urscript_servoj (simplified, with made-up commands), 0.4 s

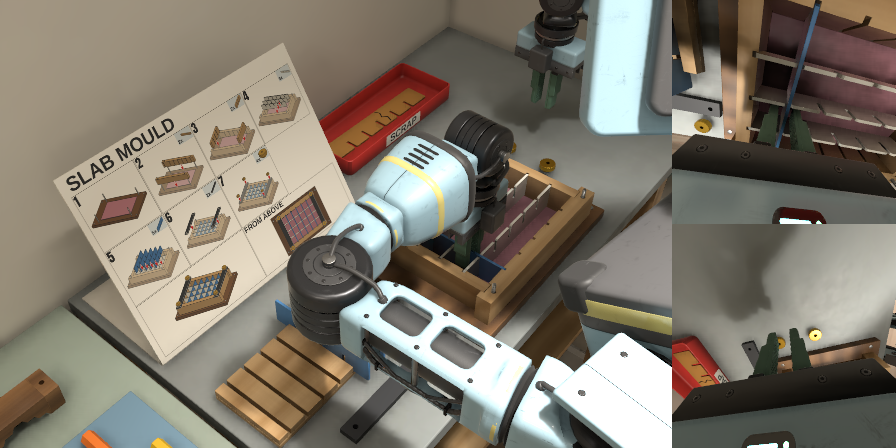R joints 122 46 -83 81 91 -99 -61, 585 -321 98, -1 0 -100, -99 -11 1, 17. L joints 121 17 -87 103 -87 93 -86, 445 18 56, -2 0 -100, 14 -99 0, 17. Torso joints 371. Base. Camera -92 717 971, 55 -46 -70, -66 -75 -2
right: servoj([2.1360, 0.8070, -1.4504, 1.4196, 1.5865, -1.7364, -1.0642])
right: rq_move(215)
left: servoj([2.1051, 0.2995, -1.5251, 1.7937, -1.5194, 1.6200, -1.5028])
left: rq_move(215)
set_torso([0.371])
set_base([0.000, 0.000, 0.0000])

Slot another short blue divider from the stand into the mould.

right: servoj([2.1362, 0.8061, -1.4507, 1.4196, 1.5863, -1.7367, -1.0634])
left: servoj([2.1790, 0.3344, -1.4533, 1.7937, -1.4294, 1.6979, -1.5246])
